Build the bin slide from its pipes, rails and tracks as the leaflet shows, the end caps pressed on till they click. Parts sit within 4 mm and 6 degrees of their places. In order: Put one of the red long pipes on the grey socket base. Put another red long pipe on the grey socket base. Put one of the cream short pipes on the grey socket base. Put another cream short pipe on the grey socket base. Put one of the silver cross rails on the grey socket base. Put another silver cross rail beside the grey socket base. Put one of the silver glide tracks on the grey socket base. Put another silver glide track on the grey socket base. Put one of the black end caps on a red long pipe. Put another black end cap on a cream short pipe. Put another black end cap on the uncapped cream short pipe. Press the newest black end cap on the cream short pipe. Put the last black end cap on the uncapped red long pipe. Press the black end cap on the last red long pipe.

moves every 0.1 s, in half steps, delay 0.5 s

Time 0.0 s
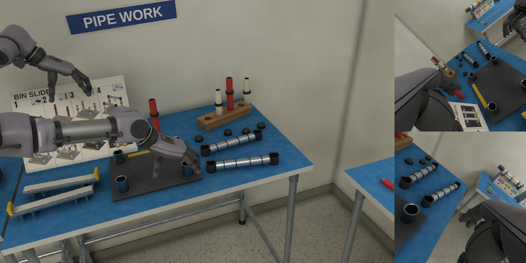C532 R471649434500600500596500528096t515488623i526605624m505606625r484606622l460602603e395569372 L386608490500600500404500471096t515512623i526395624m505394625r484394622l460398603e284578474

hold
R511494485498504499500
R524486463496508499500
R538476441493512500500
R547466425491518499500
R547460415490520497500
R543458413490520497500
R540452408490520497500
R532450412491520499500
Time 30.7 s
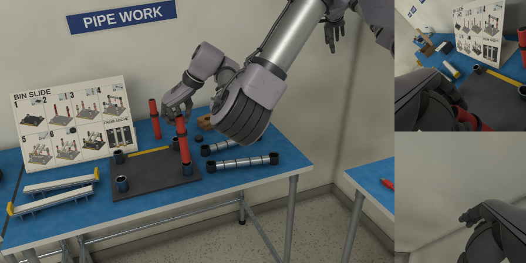C532 R633620590520598500522496598096t515488623i526605624m505606625r484606622l460602603e657594496 L475628468503600502600497497019t515472624i522440625m505437625r488457556l472460550e515581384

L500536500
L500518500
hold
hold
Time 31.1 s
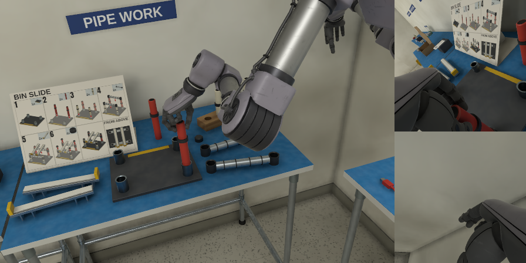C532 R633620590520598500522496598096t515488623i526605624m505606625r484606622l460602603e657594496 L475636468503600502600497497019t515473624i522441625m505437625r488457556l472460550e522586386

L500504497t502484495i499508497m500508497
L500502497t501494499i500503499m500503499
Lt500501500i500499500m500499500
L501498498
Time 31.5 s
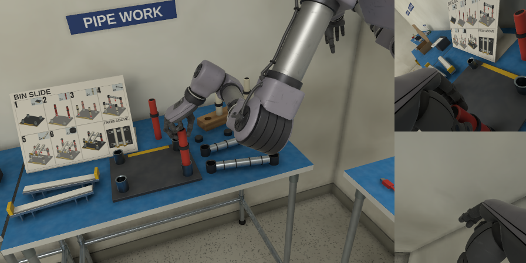C532 R633620590520598500522496598096t515488623i526605624m505606625r484606622l460602603e657593496 L475640468502600503600498496019t515473624i522441625m505437625r488457556l472460550e525589387

L501476498i500499500m500499500
L500450500t500500499i500499500m500499500
L494428508500502500500t500502500i500497500m500497500
L489422522t500506500i501492500m500493500r500501503l500501503
L475440548498504499500t500509500i501487500m500490500r500502506l500501504
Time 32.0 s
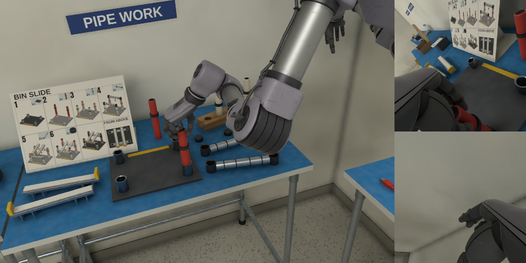C532 R633620590520598500522496598096t515488623i526605624m505606625r484606622l460602603e657594496 L475640468503600503600498496022t515475624i522440625m505436625r488457556l472460550e525589387

L461462578498506499500t500507500i501488500r500503507l500501504
L454482595500508500500t500503500r500501506l500501505
L452492601499508502500r500500504l500501504
L452500601498508503500r500500503l500501504
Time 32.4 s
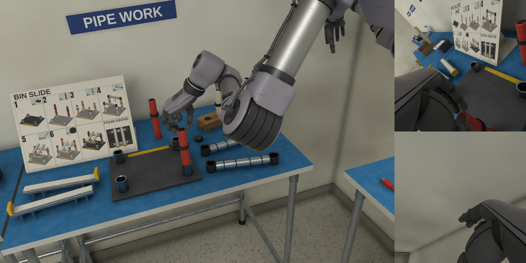C532 R633620590520598500522496598096t515488623i526605624m505606625r484606622l460602603e657594496 L475628469502600503600498496025t515476624i522438625m505434625r488457556l472460550e515581386

L452500601499508504500t500499500r500500502
L450500600500508503500
L451500598500508503500
L451502602499508504500
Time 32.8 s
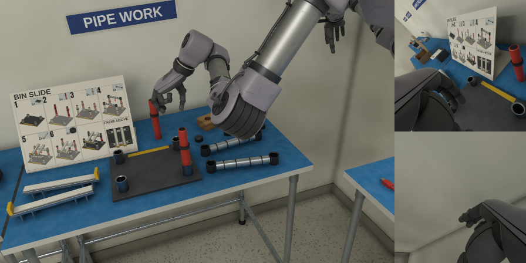C532 R633620590520598500522496597096t515488623i526605624m505606625r484606622l460602603e657594496 L466621485503600502600497491043t515483624i523425625m505425625r489460563l473462556e516590409

L453504599499508504500
L454522590500508503500
L461542575500506503500
L479554546
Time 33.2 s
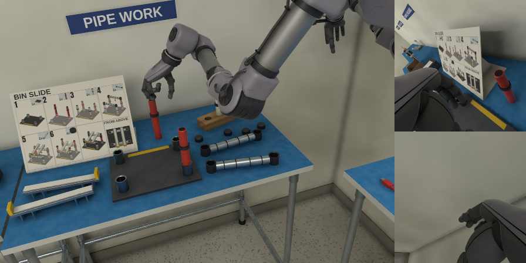C532 R633620590520598500522496598096t515488623i526605624m505606625r484606622l460602603e657594496 L456621507502600501599498486043t515482624i523424625m505425625r489460566l473462559e519591437

L493552520500502503500
L499536504
hold
hold
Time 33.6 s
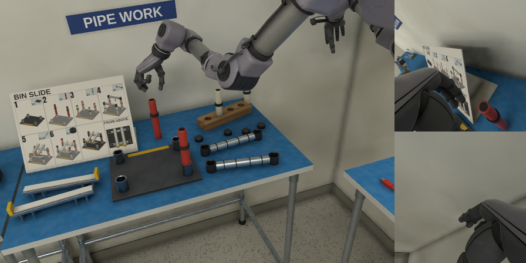C532 R633620590520598500522496597096t515488623i526605624m505606625r484606622l460602603e657594496 L446623527501600500598499480043t515482624i523424625m505424625r489460566l473462559e520582460

L498502499
hold
hold
L500524500t500499500i500502500m500501500
